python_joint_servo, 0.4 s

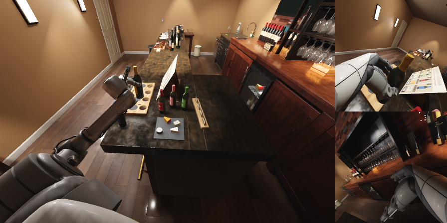R joints 17 56 -4 124 17 -68 122, 669 -432 352, 80 44 -40, 48 -88 0, 104, tips 9 -10 133, 25 112 135, 6 113 135, -11 113 131. L joints 9 47 4 125 5 -82 117, 612 518 284, 83 -15 -53, -18 -98 -1, 40, tips 14 -21 134, 26 -78 136, 7 -78 135, -11 -47 60. Torso joints 931. Base. Head 29 41. Camera 128 40 638, 65 37 -66, 49 -87 0
right.servo_j([0.292, 0.977, -0.063, 2.172, 0.296, -1.189, 2.127])
right.gripper.move(0.104)
right.move_thumb(0.009, -0.010, 0.133)
right.move_index(0.025, 0.112, 0.135)
right.move_middle(0.006, 0.113, 0.135)
right.move_ring(-0.011, 0.113, 0.131)
left.servo_j([0.153, 0.821, 0.065, 2.189, 0.088, -1.437, 2.043])
left.gripper.move(0.040)
left.move_thumb(0.014, -0.021, 0.134)
left.move_index(0.026, -0.078, 0.136)
left.move_middle(0.007, -0.078, 0.135)
left.move_ring(-0.011, -0.047, 0.060)
torso.move(0.931)
base.move(0.000, 0.000, 0.000)
head.move(0.508, 0.721)

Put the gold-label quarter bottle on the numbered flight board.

right.servo_j([0.292, 0.976, -0.064, 2.169, 0.295, -1.188, 2.127])
right.move_middle(0.007, 0.113, 0.135)
left.servo_j([0.156, 0.822, 0.065, 2.190, 0.089, -1.439, 2.043])
left.gripper.move(0.025)
left.move_thumb(0.015, -0.059, 0.122)
left.move_index(0.024, -0.059, 0.131)
left.move_middle(0.006, -0.060, 0.129)
base.move(0.004, 0.115, -0.105)
